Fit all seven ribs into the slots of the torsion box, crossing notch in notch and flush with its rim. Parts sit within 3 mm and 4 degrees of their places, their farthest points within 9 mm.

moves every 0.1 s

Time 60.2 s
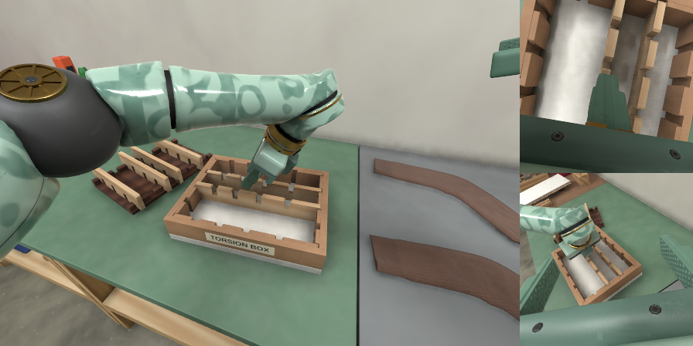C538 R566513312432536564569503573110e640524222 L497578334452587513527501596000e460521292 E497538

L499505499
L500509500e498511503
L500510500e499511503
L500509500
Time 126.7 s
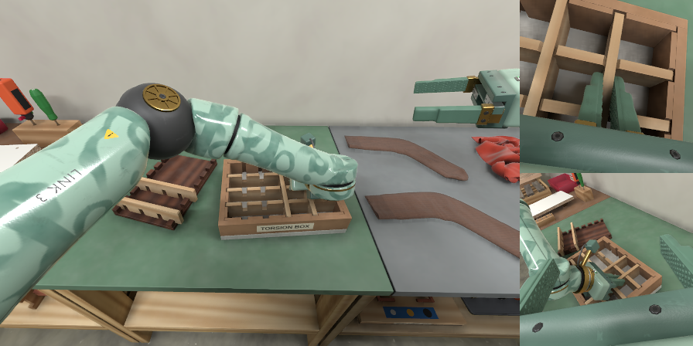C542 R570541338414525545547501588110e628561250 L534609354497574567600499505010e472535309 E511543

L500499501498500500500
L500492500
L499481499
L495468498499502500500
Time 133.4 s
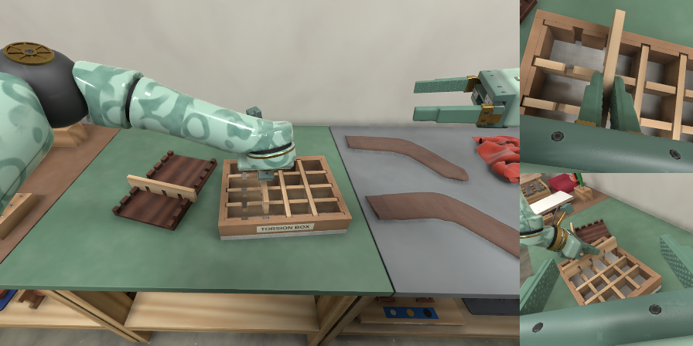C542 R570542338414525545547501588110e628561250 L506595353497578563600500505010e440526313 E511543

hold
hold
hold
L500503499
L500506498
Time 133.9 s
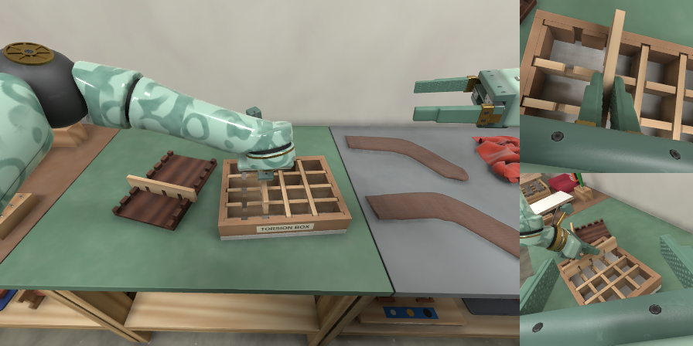C542 R570542338414525545547501588110e628561250 L506596353497578563600500505010e440527313 E511543

L500506498
L499506499
L499507499
L500509500
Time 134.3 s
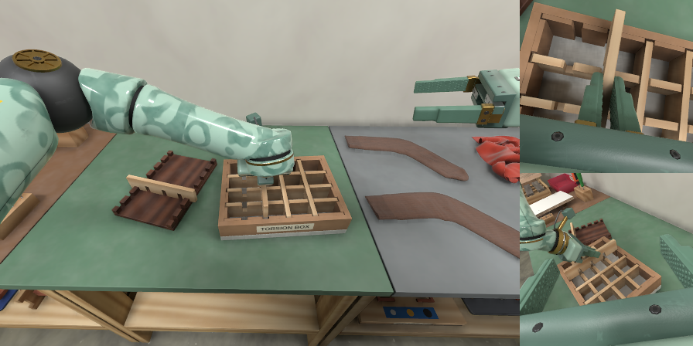C542 R570542338414525545547501588110e628561250 L506599352497578563600500505010e440528313 E511543

L500511500
L500515500
L500523500
L499529501
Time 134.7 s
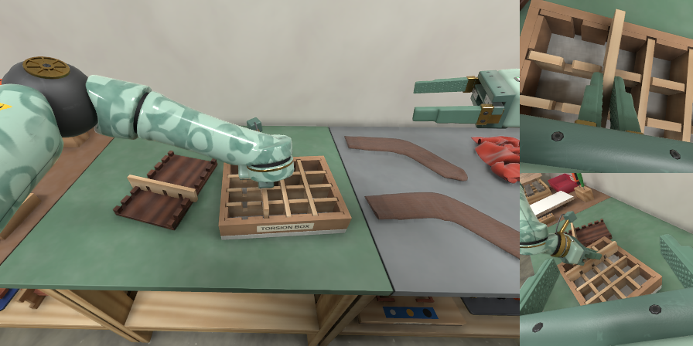C542 R570542338414525545547501588110e628561251 L506600353497577564600499505010e441531314 E511543

L499531501
L499527500
L499527501
L499526501
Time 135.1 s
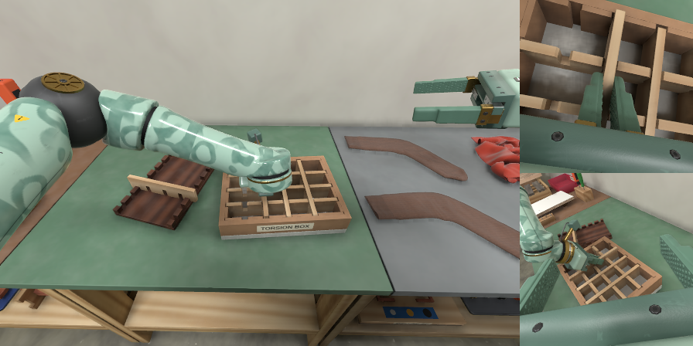C542 R570542338414525545547501588110e628561251 L506608353497577563600499505010e442535315 E511543

L499523501
L499521501
L499519501
L499521501
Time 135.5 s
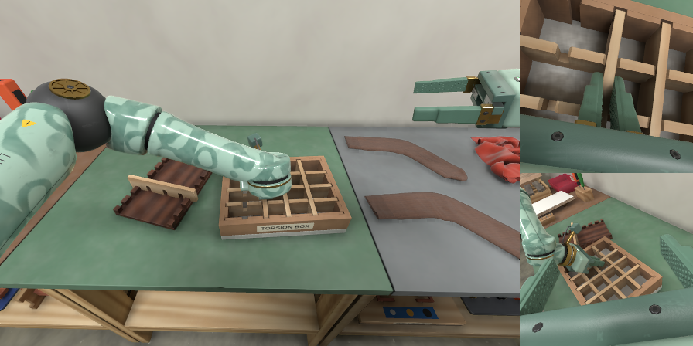C542 R570541338414525545547501588110e628561251 L506610353497577564600499505010e442537315 E511543

hold
hold
L499511501498500500516
L499503501
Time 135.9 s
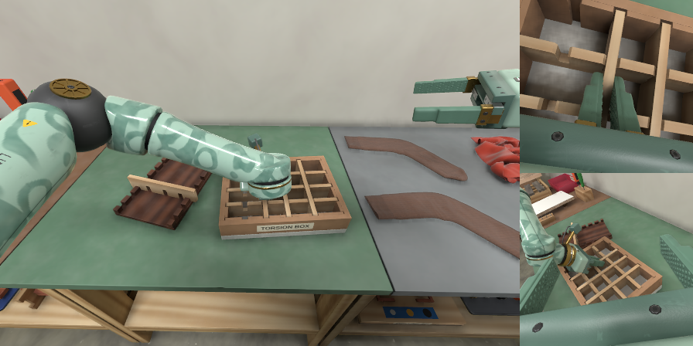C542 R570542338414525545547501588110e628561251 L506610353497577564600499505018e442536315 E511543

L499500501498500500500
L500494498
L500487498
L498480499
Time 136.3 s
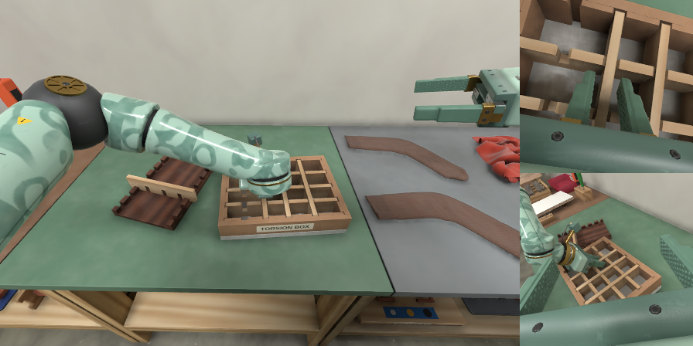C542 R570541338414525545547501588110e628561250 L506609352497578563600500505026e442535314 E511543

L492469500500497500500
L482461500500492500500e488470495
L460471501500481500500
L439487501500471500500
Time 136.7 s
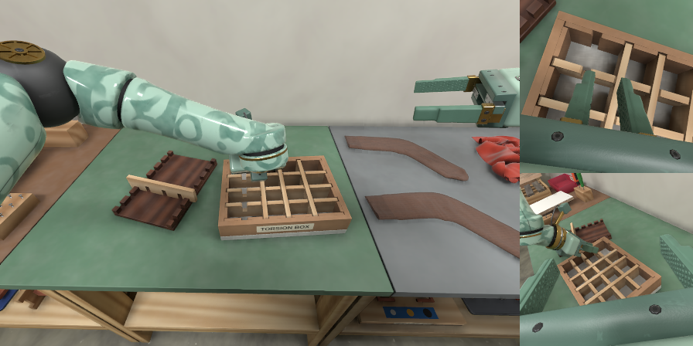C542 R570541338414525545547501588110e628561250 L497595353489577562598499518026e436525313 E511543

L428498502500466500500
L425500502500465501500
L426500500500465501500
L426500499500465501500
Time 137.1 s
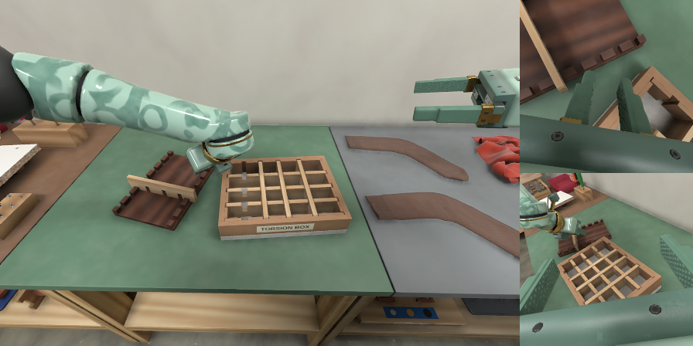C542 R570542338414525545547501588110e628561250 L471594354464578552582500557026e424523310 E511543

L426500499500465501500
L429502498500466501500
L437508498500470501500
L450514499500475501500
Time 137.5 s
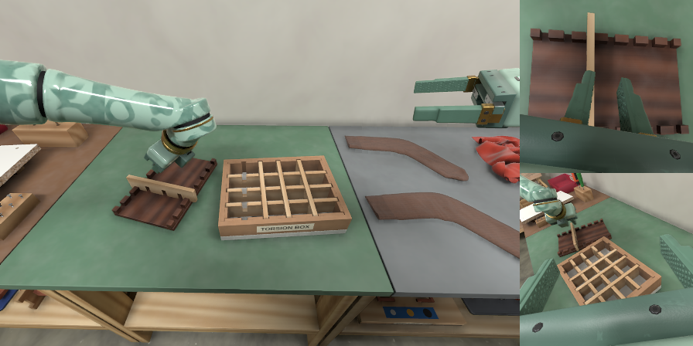C542 R570542338414525545547501588110e628561250 L442595354443577529546501589026e413525306 E511543

L470519499500485501500
L488519499500494501500
L497512499
L500504500
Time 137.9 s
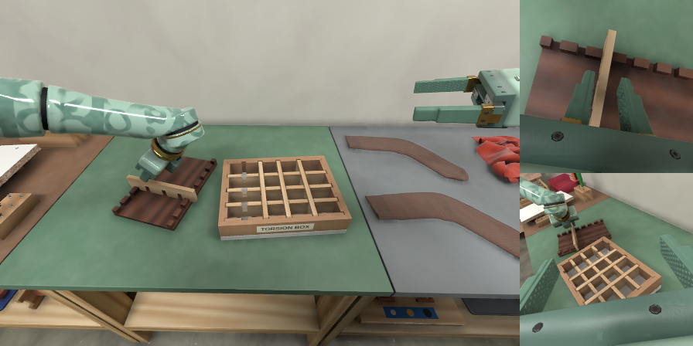C542 R570542338414525545547501588110e628561250 L431602354438576517528501596026e411529306 E511543

hold
hold
L500508499
L500517498
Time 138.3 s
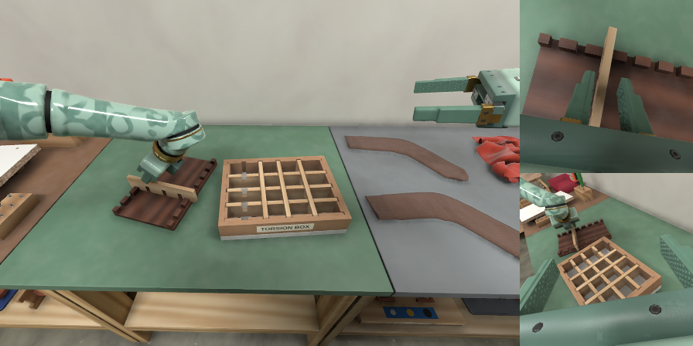C542 R570542338414525545547501588110e628561250 L431604354438576517528501596026e411530306 E511543

L500521499
L501518500
L501511499
hold
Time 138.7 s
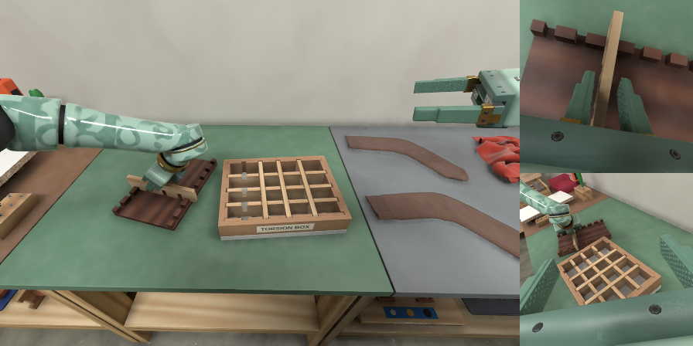C542 R570542338414525545547501588110e628561250 L431611353438576517528501596026e412535307 E511543

hold
L500500500500500500474
hold
hold
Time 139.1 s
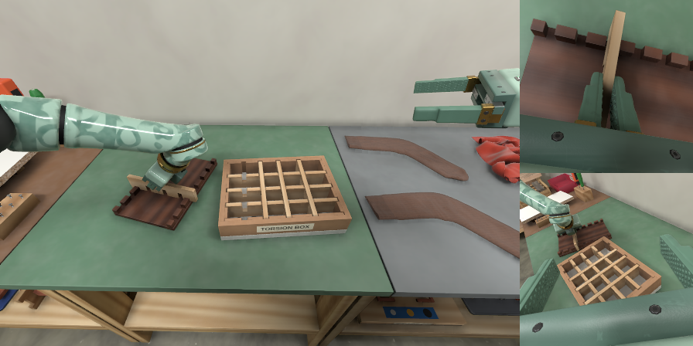C542 R570542338414525545547501588110e628561250 L431611353438576517528501596010e412535307 E511543

hold
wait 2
L499490499
L499478499
L500463499
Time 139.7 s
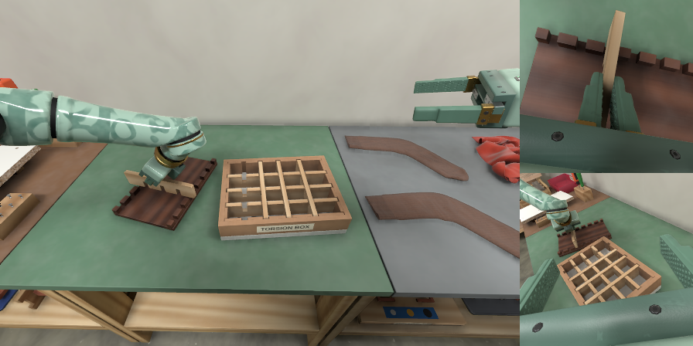C542 R570542338414525545547501588110e628561250 L431605353438576518529501596010e411532307 E511543

L504455499500502500500
L520459499500511500500
L538471500500522500500
L552485501500530501500
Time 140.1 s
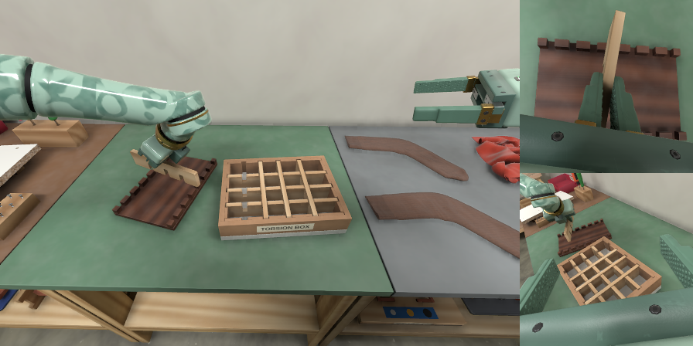C542 R570542338414525545547501588110e628561250 L442590354443577531549501587010e412522305 E511543

L559494501500533500500
L562499500500535500500
L562500499500535499500e518498506
L563500499500535499500e518500506
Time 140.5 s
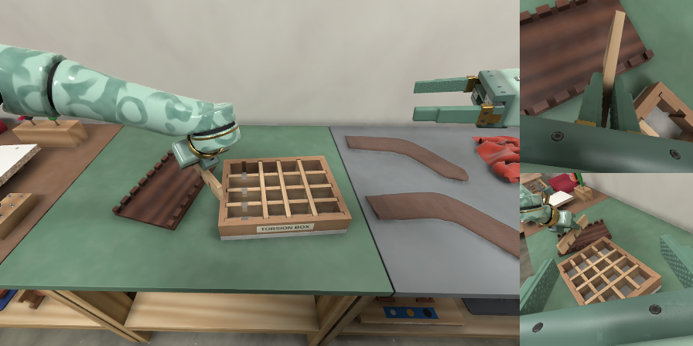C542 R570542338414525545547501588110e628561250 L468590353465577554585501553010e420520308 E511543

L563500499500535499500e517503506
L561502498500534499500e516507506
L555504498500531499500e513507505
L536510498500521499500
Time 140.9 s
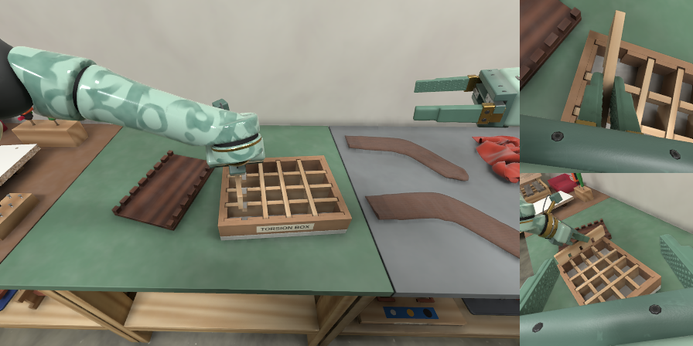C542 R570541338414525545547501588110e628561250 L492591352493577564600500510010e427522310 E511543

L517515499500510499500
L505512500
hold
hold
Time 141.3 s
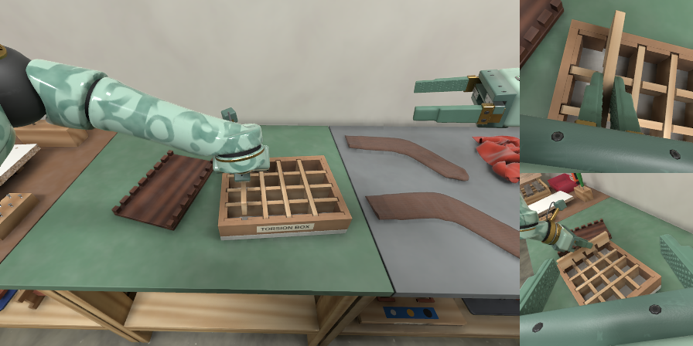C542 R570541338414525545547501588110e628561250 L494595352497577564600499505010e429525311 E511543

hold
L499502499
L499506499
L500507499
